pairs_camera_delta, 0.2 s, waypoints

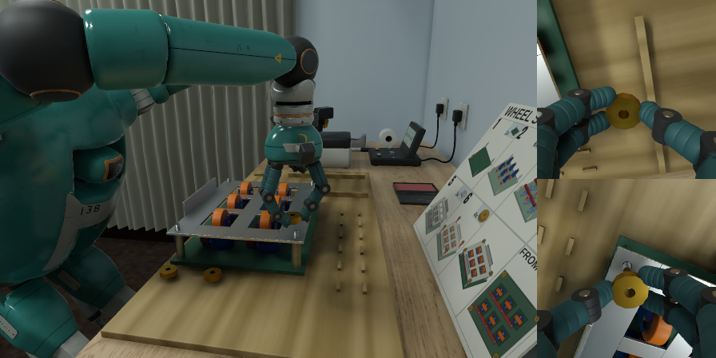R 42 57 567, 3 96 29, -97 9 -21, 18, tips 0 -17 144, 12 17 146, -12 18 146. L 86 -36 902, 3 96 29, 45 -28 85, 18, tips 0 18 144, 12 -16 146, -12 -19 146. Base. Camera 1083, -4 -96 -29

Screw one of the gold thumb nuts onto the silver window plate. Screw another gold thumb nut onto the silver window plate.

R: position x=+0 y=+0 z=-1 rotation rx=+0.1 ry=+0.1 rz=-0.1 grip=-15 thumb thumb_x=+0 thumb_y=+24 thumb_z=-12 index index_x=+0 index_y=-20 index_z=-9 middle middle_x=+0 middle_y=-22 middle_z=-9 | L: position x=+16 y=+8 z=-53 rotation rx=-1.2 ry=-18.1 rz=-5.6 grip=-15 thumb thumb_x=+0 thumb_y=-23 thumb_z=-11 index index_x=+0 index_y=+16 index_z=-6 middle middle_x=+0 middle_y=+22 middle_z=-9 | base forward=+0 left=+0 turn_left=+0.0
